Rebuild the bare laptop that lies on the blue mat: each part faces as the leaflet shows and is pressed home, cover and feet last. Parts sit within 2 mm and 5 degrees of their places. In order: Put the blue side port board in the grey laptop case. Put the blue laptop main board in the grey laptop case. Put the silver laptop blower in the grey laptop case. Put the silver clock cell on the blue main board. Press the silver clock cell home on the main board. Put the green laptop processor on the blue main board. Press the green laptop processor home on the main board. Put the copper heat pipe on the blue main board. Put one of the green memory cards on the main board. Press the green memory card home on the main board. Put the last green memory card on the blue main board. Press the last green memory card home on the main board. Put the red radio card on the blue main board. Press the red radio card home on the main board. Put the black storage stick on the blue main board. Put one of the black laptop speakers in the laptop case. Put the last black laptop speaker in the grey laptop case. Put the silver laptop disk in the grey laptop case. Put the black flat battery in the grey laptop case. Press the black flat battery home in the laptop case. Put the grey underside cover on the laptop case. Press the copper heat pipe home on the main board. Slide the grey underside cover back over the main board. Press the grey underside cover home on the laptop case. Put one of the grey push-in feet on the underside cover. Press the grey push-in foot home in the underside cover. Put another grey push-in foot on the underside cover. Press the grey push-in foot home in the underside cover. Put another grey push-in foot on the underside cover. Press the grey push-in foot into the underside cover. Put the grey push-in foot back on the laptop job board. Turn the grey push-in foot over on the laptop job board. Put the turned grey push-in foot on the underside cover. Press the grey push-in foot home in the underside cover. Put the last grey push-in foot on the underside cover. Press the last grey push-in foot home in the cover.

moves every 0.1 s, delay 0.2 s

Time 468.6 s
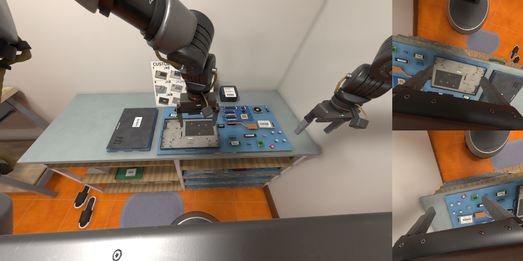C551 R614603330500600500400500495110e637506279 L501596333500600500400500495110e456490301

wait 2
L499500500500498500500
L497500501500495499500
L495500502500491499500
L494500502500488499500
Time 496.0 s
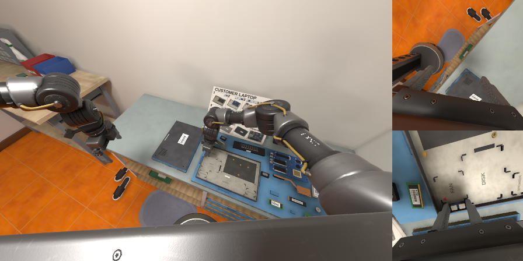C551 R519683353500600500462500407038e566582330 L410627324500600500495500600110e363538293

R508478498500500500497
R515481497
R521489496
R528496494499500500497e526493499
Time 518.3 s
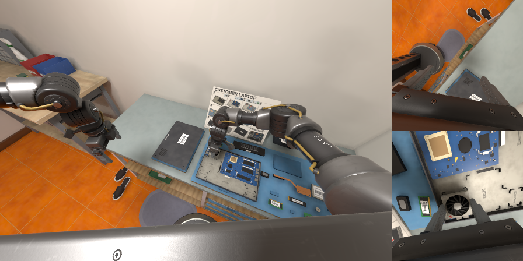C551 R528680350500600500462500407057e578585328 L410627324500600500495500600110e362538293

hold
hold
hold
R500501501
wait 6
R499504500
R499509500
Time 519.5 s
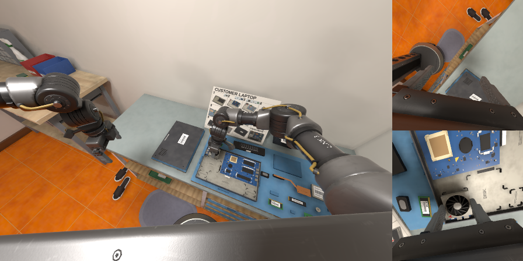C551 R528680350500600500462500407057e578585328 L410627324500600500495500600110e362538293

R499510500
R498508500500501500500
R498506501e497500500
R499506500
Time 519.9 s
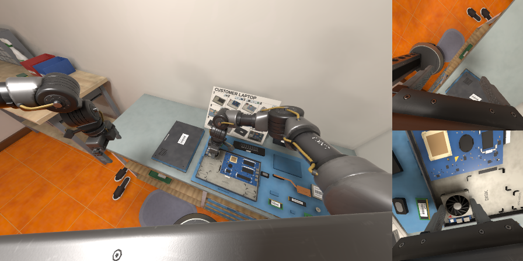C551 R528683350500600500462500408057e577586327 L410627324500600500495500600110e362538293

R499504500
hold
hold
hold
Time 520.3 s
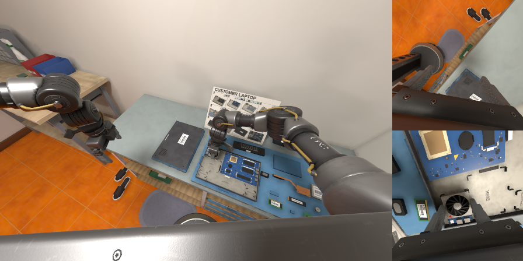C551 R528685350500600500461500408057e576587328 L410628325500600500495500600110e362538294

R499502500
R499500500500500500510
R499499500500500500506
hold
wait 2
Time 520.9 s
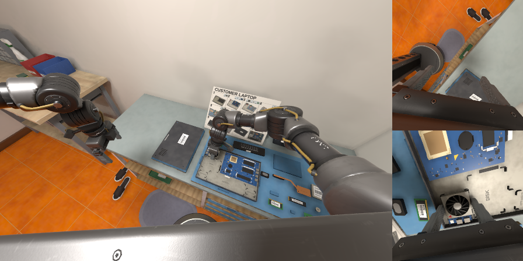C551 R528684350500600500461500408066e576586327 L410627324500600500495500600110e362538293

hold
R500495500
R500489499500499499500
R503480498500498499500
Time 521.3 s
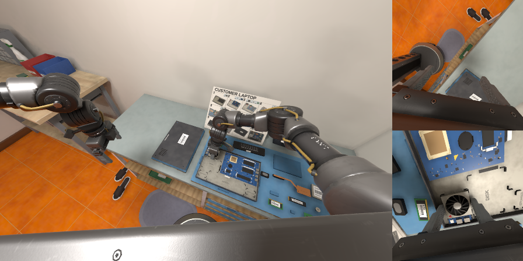C551 R528684350500600500461500408063e576586327 L410627324500600500495500600110e362538293

R507475495500497500497
R513478492500496500500
R517486488500494500500
R524494484499493500493
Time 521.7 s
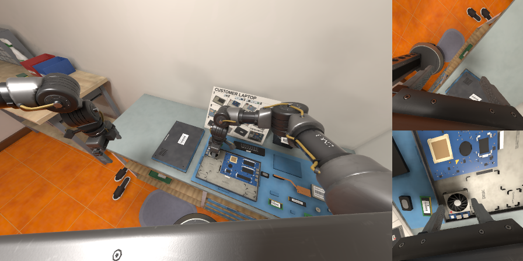C551 R530677349500600500463500407063e580582328 L410628324500600500495500600110e363538293

R529498482499492500489
R535501478500491500500
R541501473500490500495e543494486
R547500469500490500500e548494481
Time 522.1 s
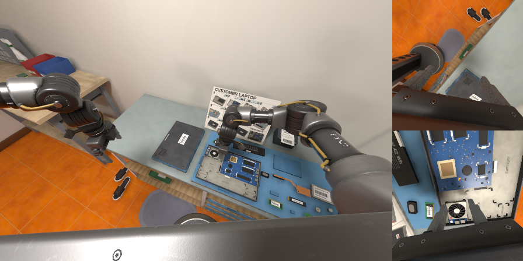C551 R539673343500600500472500404049e591580326 L410627324500600500495500600110e363538293

R551499467499490500494
R554500464499490499500
R555501463500491499495
R556501463500491500500
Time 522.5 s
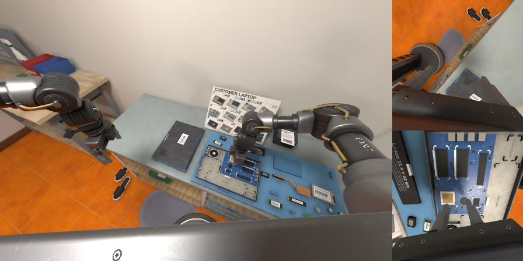C551 R557673331500600500486500401038e609578319 L410627324500600500495500600110e362538293

R557500463499491500497
R557500463499490500500e550487449
R555500464500490500500e547486444
R556500463500490500500e544484439
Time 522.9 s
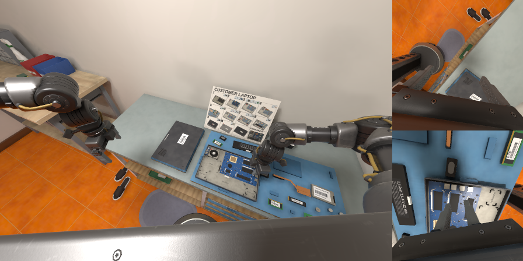C551 R579673316500600500499500400030e630575303 L409627324500600500495500600110e361538293

R557500462500491500500e539481436
R556500463500491500500e533479436
R555500463500491500500
R553500465500490499500
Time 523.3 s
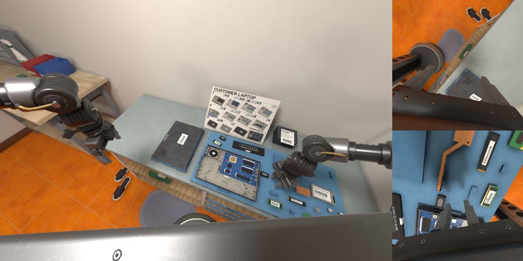C551 R602674302500600500512500401030e647569280 L408627324500600500495500600110e360538292

R552500466500490499500
R546500470500490500500
R541500474500491500500
R534500478500492500500
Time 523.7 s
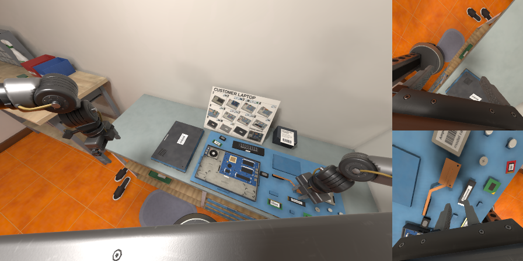C551 R624674287500600500526500403030e655561257 L408627324500600500495500600110e359538292

R529502481500494500500
R523504484500496500500
R518507488
R512508492500499499500
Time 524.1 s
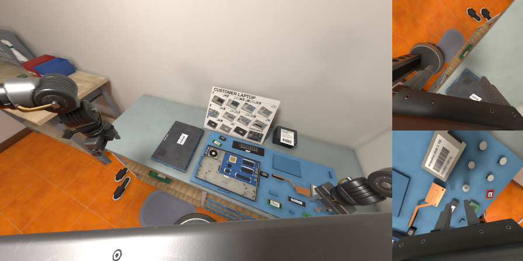C551 R639674278499600500536500407030e657556244 L408627324500600500495500600110e359538292

R507509495
R503509498
R500508499
R499505500500500500500
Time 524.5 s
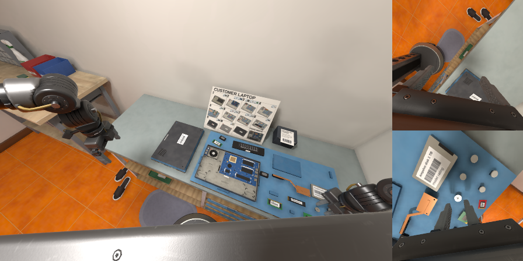C551 R645677274500600500538500408030e657555242 L408627324500600500495500600110e359538292

R498502500
hold
hold
hold
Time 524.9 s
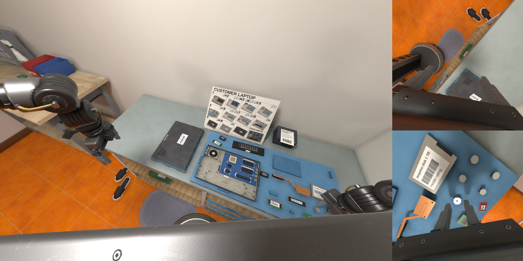C551 R645679274500600500538500408030e657556243 L408627324500600500495500600110e359538292

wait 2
R500507501
R500513501500500500496
R500516501
R500513500
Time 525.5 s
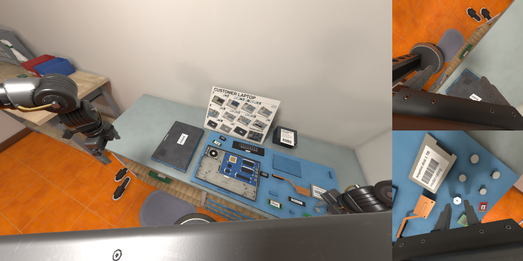C551 R645680274500600500538500408030e657556244 L408627324500600500495500600110e359538292

R499508500
hold
hold
R498499500500500500496
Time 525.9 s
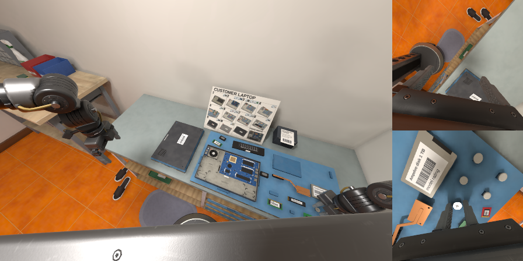C551 R646685274500600500538500408026e656559248 L408627324500600500495500600110e359538292

hold
hold
R499500500500500500496
hold
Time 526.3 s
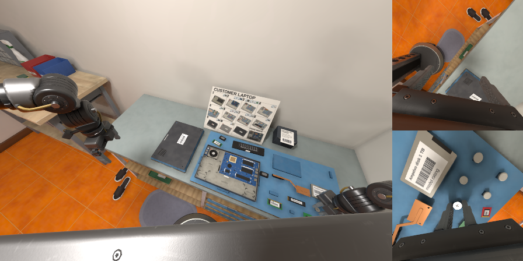C551 R646685274500600500538500408022e656559248 L408627324500600500495500600110e359538292

R500500500500500500491
hold
hold
hold
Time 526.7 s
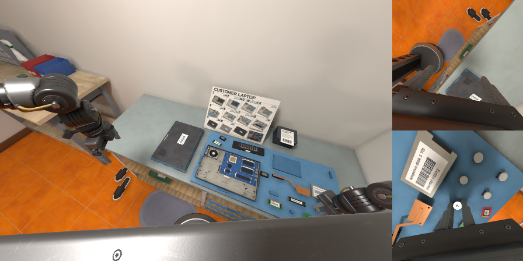C551 R646685274500600500539500408018e657559248 L408627324500600500495500600110e359538292

R498495500
R498489500
R496479502
R494473503
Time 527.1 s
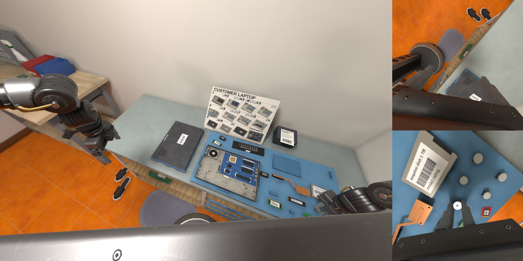C551 R646684274500600500539500408018e656559247 L408627324500600500495500600110e359538292

R488476506
R483484509
R476492513
R470498517
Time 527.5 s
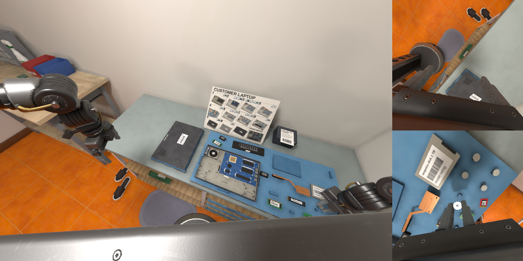C551 R643675276500600500538500408018e657555242 L408627324500600500495500600110e359538292

R464500520
R459500523
R453500527
R446500530e489519549
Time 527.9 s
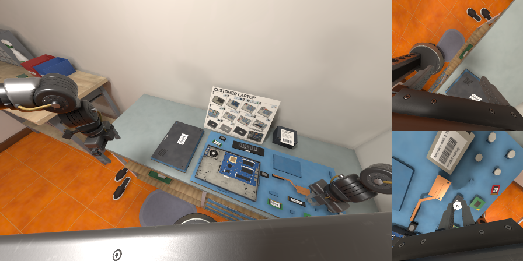C551 R631674282500600500538500408018e657558248 L408627324500600500495500600110e360538292

R442500532
R439499535
R438500534
R437500535
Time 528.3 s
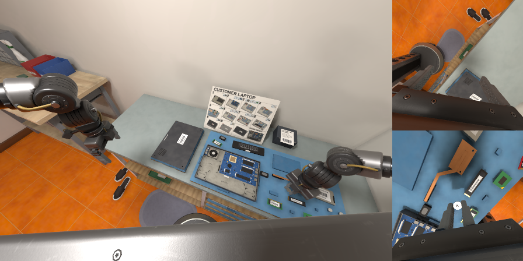C551 R610673295500600500538500408018e652565267 L408627324500600500495500600110e359538292

R438500535
R439500534
R441500533e453510551
R444501531e453507545
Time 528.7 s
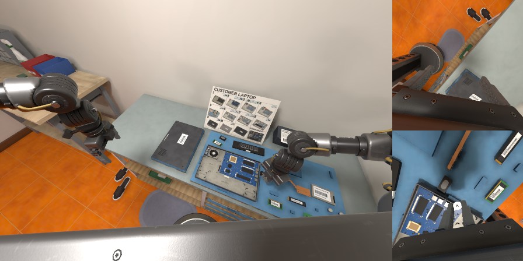C551 R586673309500600500538500408018e639573293 L408627324500600500495500600110e360538292

R450500528e457505536
R455500525e460504529
R462501521e466504522
R467502518
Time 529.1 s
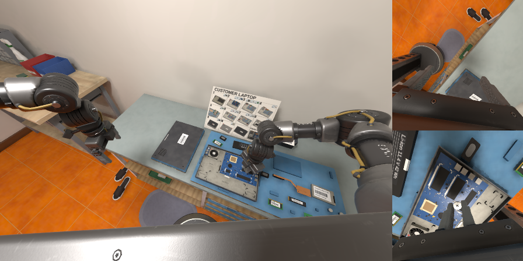C551 R565673321500600499538500408018e620577312 L409627324500600500495500600110e361538292

R474505514
R480507512
R486509508
R491509505
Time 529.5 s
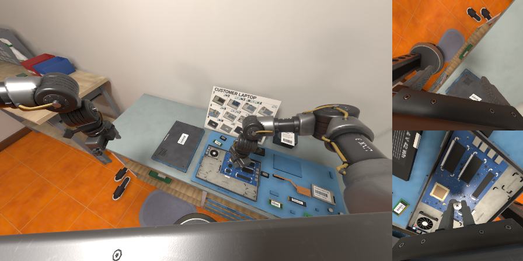C551 R553675328500600499538500408018e607578320 L410627324500600500495500600110e362538293

R495510502
R498510500
R500507500
R499504500
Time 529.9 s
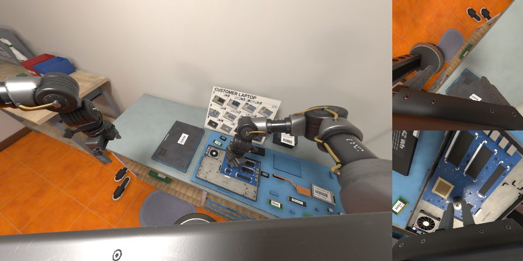C551 R550678330500600500538500408018e603581321 L410627324500600500495500600110e362538293

R499503500
hold
hold
hold
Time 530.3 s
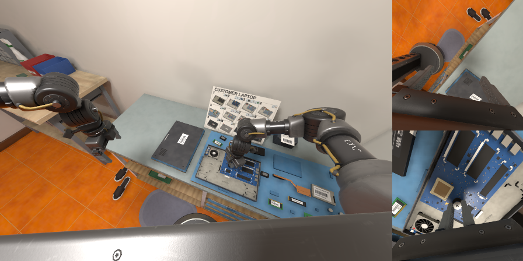C551 R550680330500600500538500408018e602583321 L409627324500600500495500600110e362538293

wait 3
R499503500
R499506500
R499507500
R499505500500500499510
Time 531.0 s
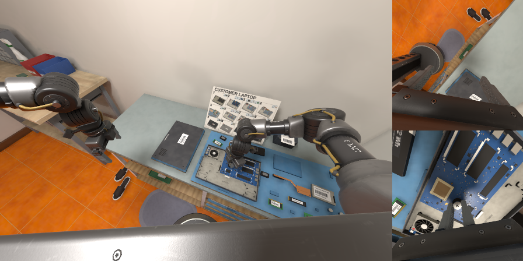C551 R550681330500600500538500408018e602583321 L409627324500600500495500600110e362538293

R499503500500500499507
hold
hold
hold
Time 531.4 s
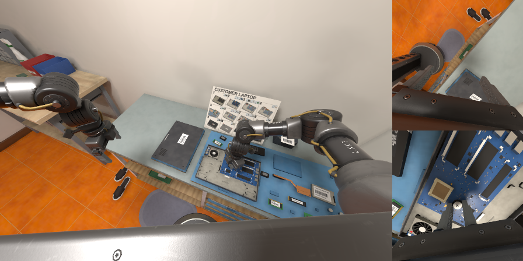C551 R550683330500600500538500408028e601584321 L409627324500600500495500600110e362538293

R499497500
R500495500
R500494500
R499496500
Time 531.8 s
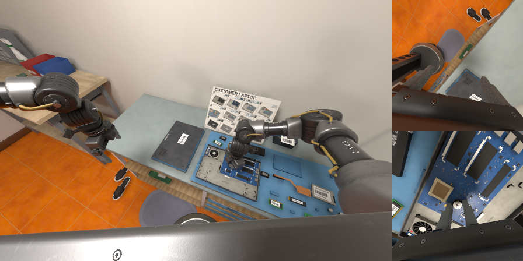C551 R550682330500600500538500408025e601584321 L409627324500600500495500600110e362538293

hold
R499499500
hold
R499500500500500500475
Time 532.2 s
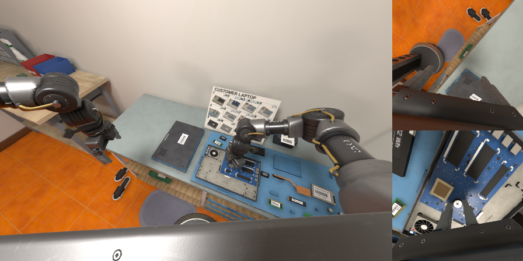C551 R550681330500600500538500408025e602583321 L409627324500600500495500600110e362538293

hold
hold
hold
hold
hold
